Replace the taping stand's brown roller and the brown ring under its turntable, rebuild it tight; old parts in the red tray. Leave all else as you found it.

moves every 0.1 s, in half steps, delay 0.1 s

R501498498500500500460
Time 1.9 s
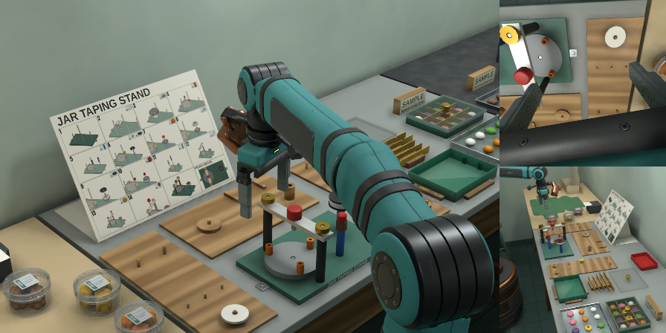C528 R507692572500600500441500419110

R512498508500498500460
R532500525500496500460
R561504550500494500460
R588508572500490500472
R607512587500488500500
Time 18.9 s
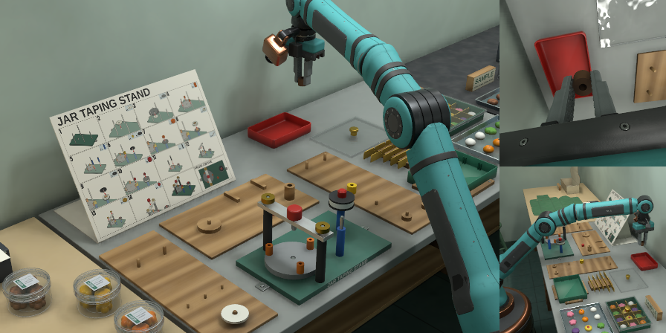C528 R534712763500600500576500435021

R466580520501458502500
R486554507502474501500
hold
hold
hold
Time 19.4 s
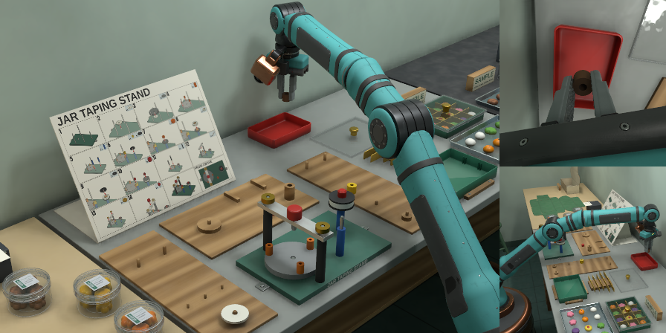C528 R526725768500600500591500458021

hold
hold
R509522498
R516548502
R520574503
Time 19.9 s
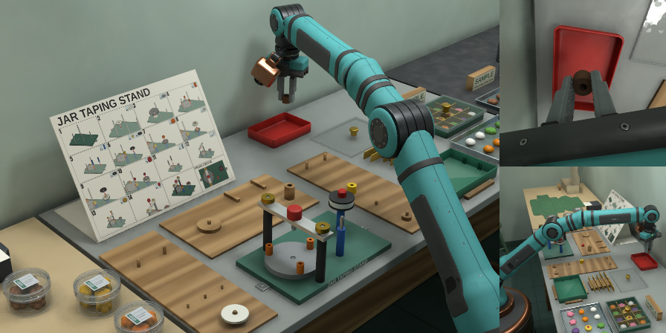C528 R526728768500600500591500459021

R518586503
R510584501
R507572498
R503556497
R503542497
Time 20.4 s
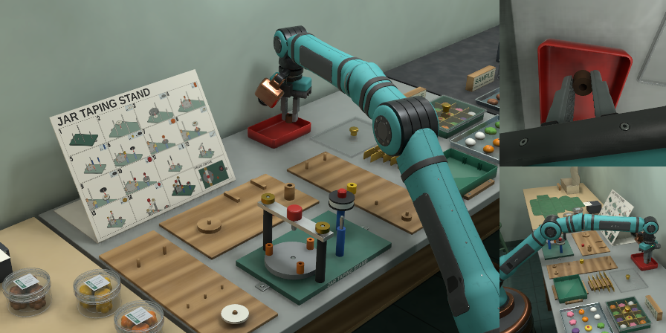C528 R529744769500600500591500459021

R501526498
R501512498
hold
hold
hold
R501496498500500500512
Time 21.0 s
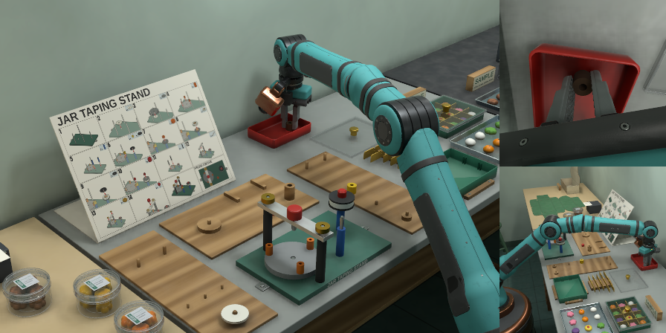C528 R529748769500600500591500459021

hold
hold
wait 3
R501466498
R501432498
R501386496500508500500
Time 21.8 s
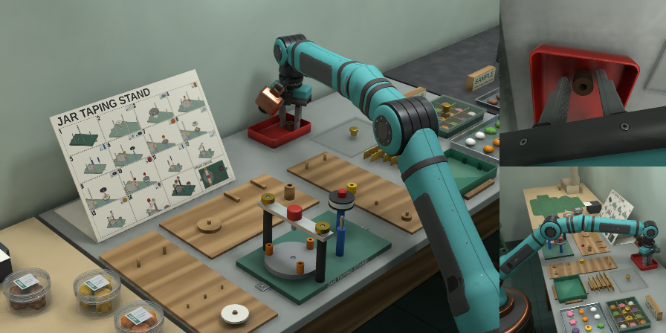C528 R529748769500600500591500459033

R502356492500518500500
R508342477500534500500
R516344457500548500500
R529370425500556500500
R538400398500560500500
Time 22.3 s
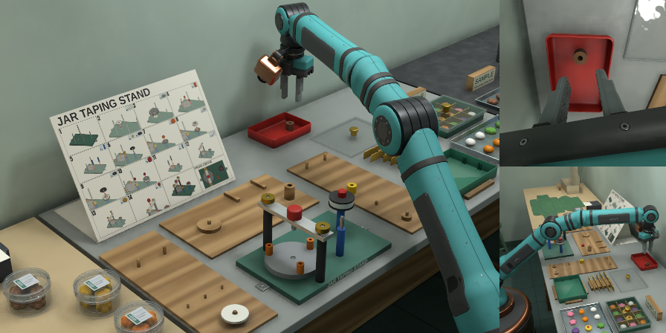C528 R530723767500600500584500446033

R549436374500558500500
R553464357500554500511
R558482346500552500500
R561492338500552500500
R563496337500552500500
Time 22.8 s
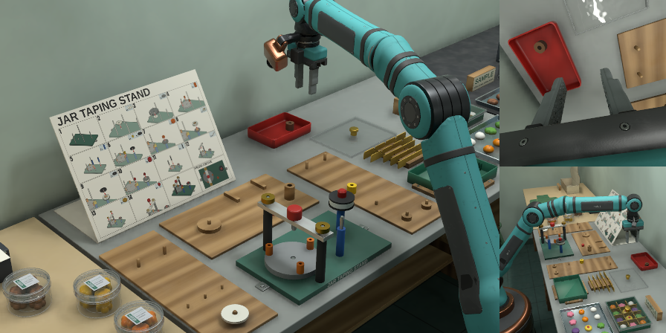C528 R538710747500600500560500420044

R564498335500552500500
R564498335500552500500
R564496335500552500500
R564496335500552500500
R564498335500554500500
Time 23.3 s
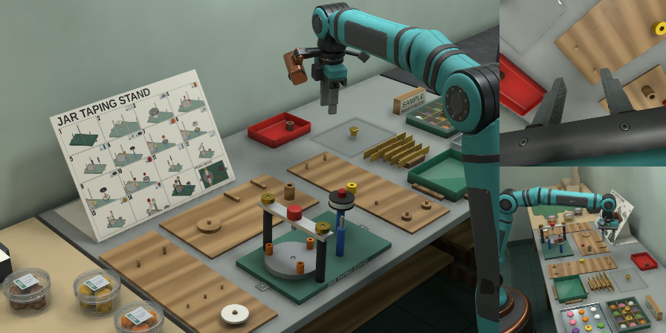C528 R551710713500600500525500403044

R562514339500556500500
R560538346500562500500
R550574371498564499500
R536606404498562499500
R523616440498554499500
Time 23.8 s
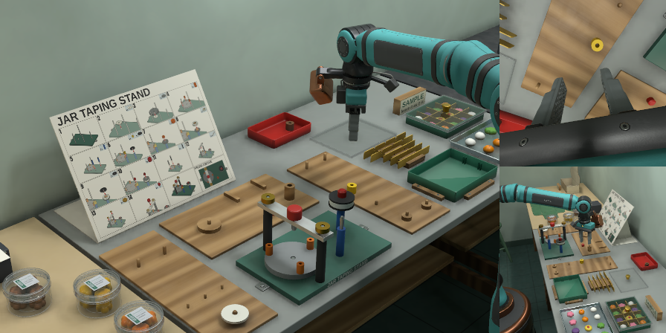C528 R563715682500600501486501401044

R513606468500542500500
R506574485500528500500
hold
R501516496
hold
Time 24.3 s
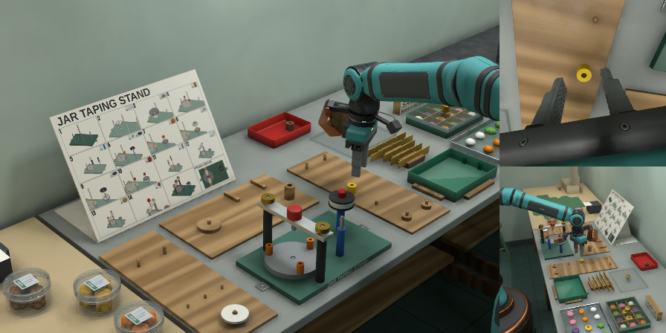C528 R566733675500600500459500409044

hold
hold
R491516504
R481536509
R478552513
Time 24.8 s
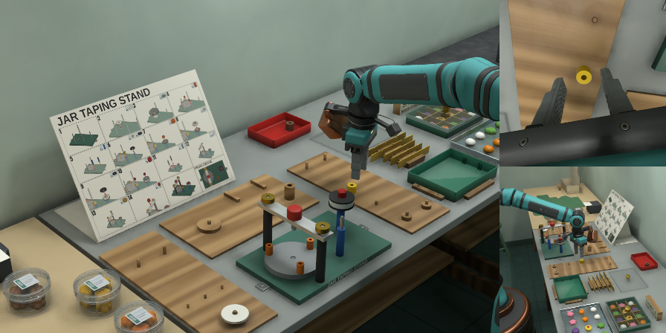C528 R566735675500600500458500409044

R480556511
R488552505
R494546500
R499532498
R501518498
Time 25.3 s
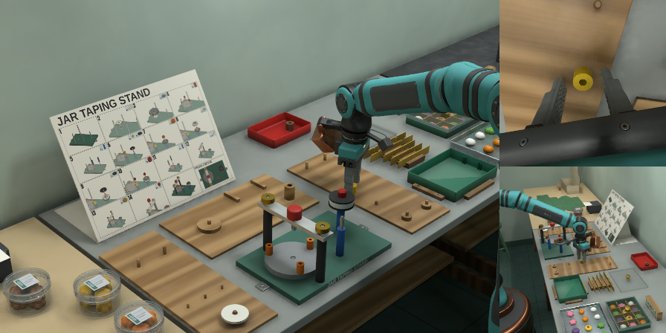C528 R563746677500600500459500409044

hold
R501502498
hold
R501498498502500501460
R501498498502500501460
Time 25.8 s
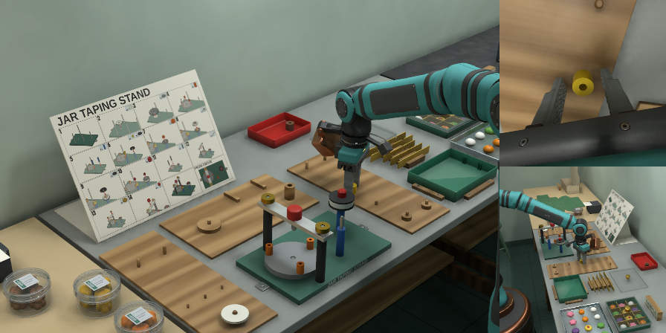C528 R563748677500600500459500409044

R501496498502500501466
R501498498500500500500
hold
hold
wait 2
R501476498
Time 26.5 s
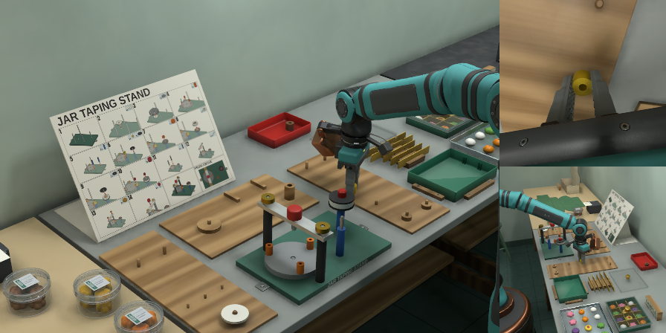C528 R563748677500600500459500409021

R501452498
R499418496
R498392491
R494372476
R490362454
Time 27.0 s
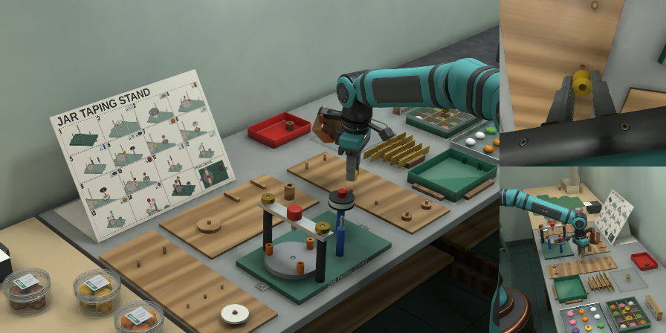C528 R563736677500600500459500409021

R483376419
R477398386
R470434359
R468464344
R465484337
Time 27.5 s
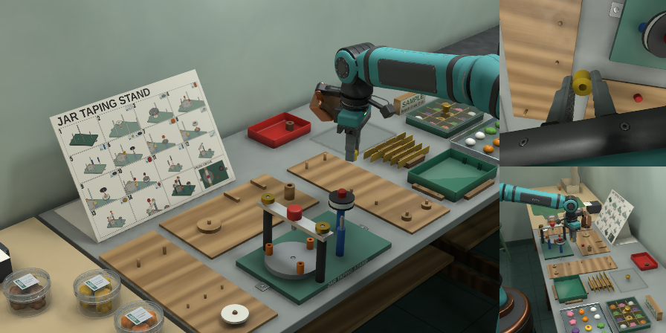C528 R559715659500600501459501409021

R467494333
R465498333
R467500333
R465500337
R469502348
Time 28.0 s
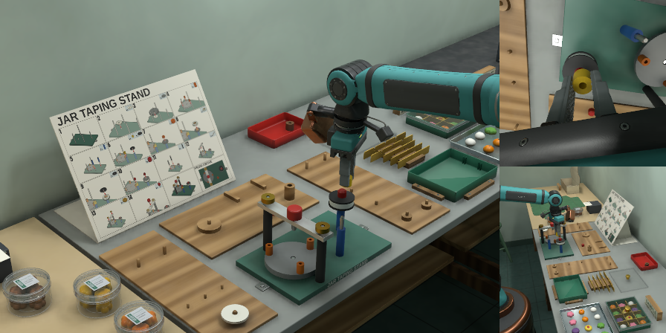C528 R552714627501600501459501409021

R476514382
R485528419
R491528456
hold
hold
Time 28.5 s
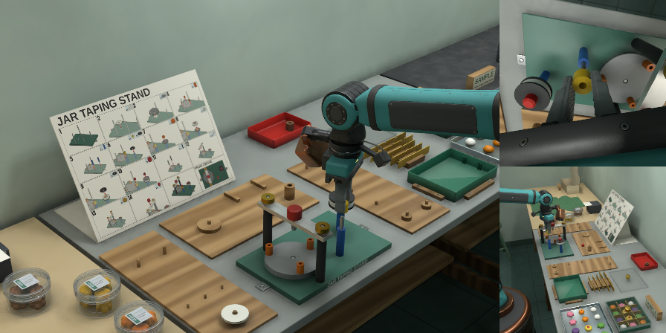C528 R548718608500600500459500409021

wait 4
R502500499
hold
hold
R502498501
hold
